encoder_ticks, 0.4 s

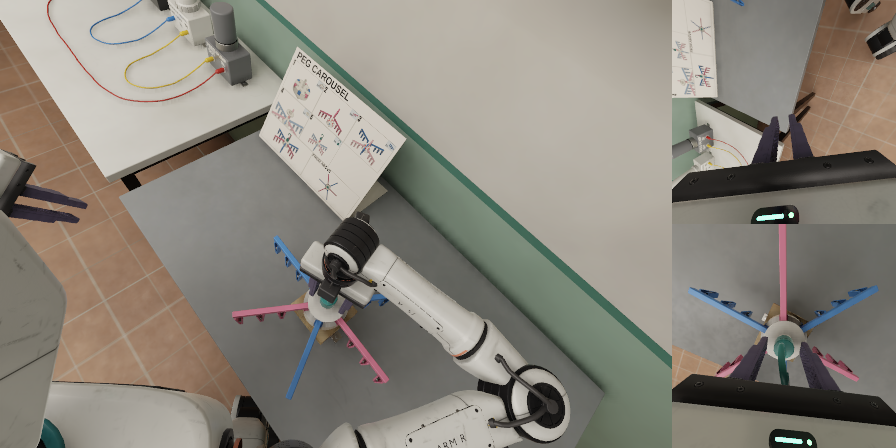R joints 91 75 -80 131 -83 98 85, 330 -299 170, 0 0 -100, -47 -88 0, 60. L joints 102 63 -81 127 -89 82 -49, 438 196 250, 38 -21 -90, -83 37 -43, 19. Torso joints 355. Base. Camera 134 -224 832, 49 -11 -86, 3 -99 14
3086,2898,1133,3535,1108,3164,3013,60,3206,2763,1128,3489,1037,2980,1489,19,355,0,0,2048

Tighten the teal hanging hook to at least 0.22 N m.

3090,2897,1136,3534,1114,3169,3018,60,3206,2763,1128,3489,1037,2980,1489,19,355,0,0,2048
